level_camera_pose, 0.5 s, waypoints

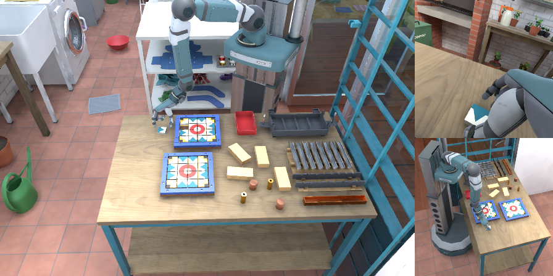R -223 1023 1144, -4 90 -43, -100 0 8, 38, tips 15 10 125, 15 83 126, 6 44 74. Base. Camera 1067, 0 70 72, 100 0 0
R444756536496590457400500508038t500500500i500500500m500500500 B500500500

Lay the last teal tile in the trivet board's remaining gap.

R442757536496590457400500509038t500499500
